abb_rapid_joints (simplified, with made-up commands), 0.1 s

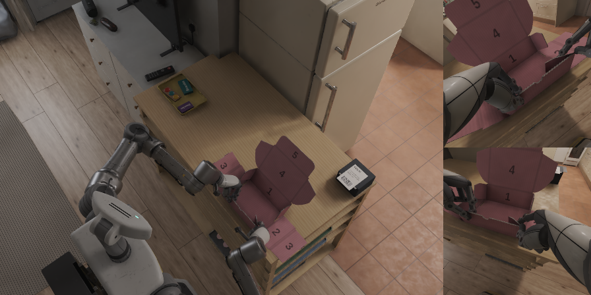R joints 29 48 -49 136 33 -77 89, 501 -92 884, -15 47 -87, 98 -2 -19, 0, tips 27 85 102, 32 120 131, 6 43 71, -11 40 64. L joints 53 51 -70 126 40 -70 80, 555 77 879, -17 -18 -97, -97 22 12, 0, tips 17 -41 134, 26 -55 136, 5 -52 132, -11 -47 60. Torso joints 711. Base. Camera 29 -564 2549, 33 44 -84, 78 -63 -2
T_ROB_R: MoveAbsJ [29.4,47.5,-49.0,136.2,33.2,-76.8,89.5], v10, fine, tool0;
T_ROB_R: g_MoveTo 0.0;
T_ROB_R: Set_thumb [27.2,85.1,101.8];
T_ROB_R: Set_index [31.8,119.7,131.0];
T_ROB_R: Set_middle [5.6,43.2,70.5];
T_ROB_R: Set_ring [-10.8,40.5,63.6];
T_ROB_L: MoveAbsJ [53.4,50.6,-69.6,126.2,39.6,-70.0,80.5], v10, fine, tool0;
T_ROB_L: g_MoveTo 0.0;
T_ROB_L: Set_thumb [17.0,-41.0,133.7];
T_ROB_L: Set_index [26.5,-55.2,136.1];
T_ROB_L: Set_middle [5.4,-52.1,131.6];
T_ROB_L: Set_ring [-11.0,-46.9,60.4];
Set_torso [711.1];
Set_base [0.0,0.0,0.0];

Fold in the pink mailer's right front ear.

T_ROB_R: MoveAbsJ [26.7,55.9,-43.9,136.1,40.2,-68.8,82.0], v400, fine, tool0;
T_ROB_R: Set_thumb [27.6,85.2,102.2];
T_ROB_R: Set_index [31.7,118.7,131.4];
T_ROB_R: Set_middle [6.3,43.0,69.3];
T_ROB_R: Set_ring [-10.6,40.2,64.3];
T_ROB_L: MoveAbsJ [52.8,50.3,-70.3,125.5,39.3,-69.5,79.8], v60, fine, tool0;
T_ROB_L: Set_thumb [23.2,-83.8,109.5];
T_ROB_L: Set_index [17.9,-30.5,123.9];
T_ROB_L: Set_middle [4.7,-39.6,123.6];
T_ROB_L: Set_ring [-11.0,-47.0,60.4];
Set_base [-0.2,0.0,0.0];
